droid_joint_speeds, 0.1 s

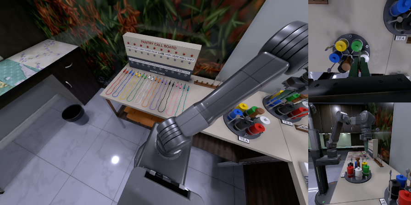R joints 44 51 45 0 84 -51, 484 -506 242, 0 0 -100, 12 -99 0, 5. Torso joints 469. Base. Camera -102 24 699, 53 21 -82, 37 -93 0

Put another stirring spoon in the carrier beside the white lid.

[0.14, 0.29, -0.21, 0.01, -0.07, -0.84, 1.00, 0.000, 0.000, 0.000, 0.00]
